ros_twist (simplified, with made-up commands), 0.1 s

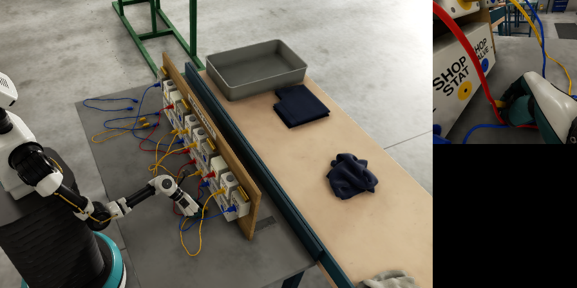R 538 -503 15, 62 -17 -77, -26 -97 0, 3, tips 15 32 124, 17 57 126, 6 43 72, -10 40 64, -21 39 58. Base. Camera -137 -1261 1506, 48 50 -72, 75 -66 4

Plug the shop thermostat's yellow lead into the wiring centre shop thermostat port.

twist: {linear: {x: 0.000, y: 0.000, z: 0.000}, angular: {x: 0.00, y: 0.00, z: 0.00}}
gripper: {position: 0.000}
thumb: {thumb_x: 0.000, thumb_y: 0.000, thumb_z: 0.000}
index: {index_x: 0.000, index_y: 0.000, index_z: 0.000}
middle: {middle_x: 0.000, middle_y: 0.001, middle_z: -0.017}
ring: {ring_x: 0.000, ring_y: 0.000, ring_z: -0.018}
little: {little_x: 0.000, little_y: 0.000, little_z: 0.000}
cmd_vel: {linear: {x: 0.000, y: 0.000}, angular: {z: 0.00}}
